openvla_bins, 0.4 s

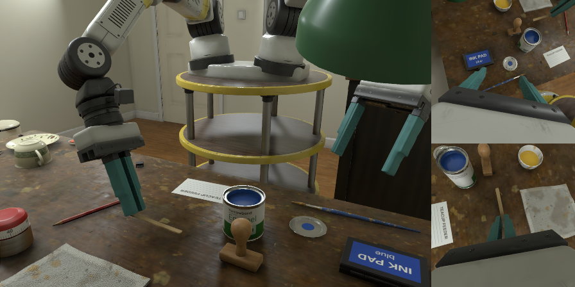R -141 108 538, 34 94 -3, -45 13 -88, 8. L 251 23 534, -42 91 6, -51 -29 81, 88. Camera 1057, -1 -94 -34

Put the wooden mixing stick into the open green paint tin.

137 96 105 82 51 156 0 128 128 128 128 128 128 203
